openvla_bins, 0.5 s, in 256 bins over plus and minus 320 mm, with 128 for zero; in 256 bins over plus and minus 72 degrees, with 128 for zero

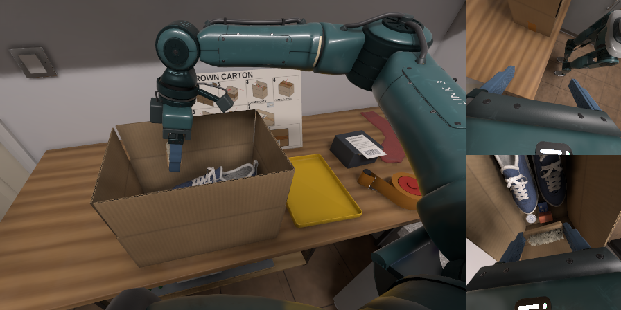R -123 -6 449, -21 76 61, 21 65 -73, 76. L -507 101 231, 53 45 72, 39 62 -68, 110. Base. Head -23 42. Camera 545, 0 -74 -67

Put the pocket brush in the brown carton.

99 164 150 128 128 127 152 128 128 128 128 128 128 254 128 128 128 128 128
